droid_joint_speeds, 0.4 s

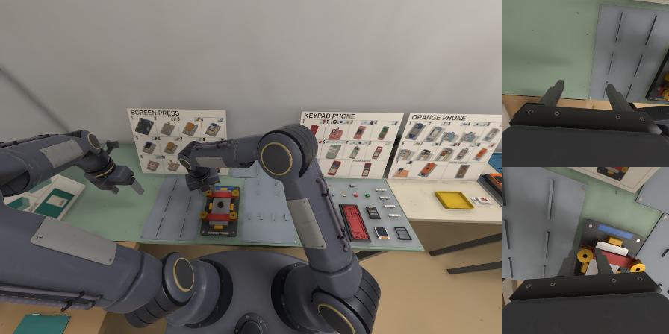R joints -45 61 9 76 -24 62 43, 387 191 62, 1 0 -100, 37 -93 1, 36. L joints 25 6 -10 103 -18 61 -27, 336 456 141, -1 0 -100, 0 -100 0, 82. Torso joints 482. Base. Camera 48 5 665, 62 2 -79, 3 -100 0

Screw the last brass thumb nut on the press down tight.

[0.00, 0.00, 0.00, 0.00, 0.00, 0.00, 0.00, 0.77, 0.00, 0.00, 0.00, 0.00, 0.00, 0.00, 0.00, 0.25, 0.000, 0.000, 0.000, 0.000]
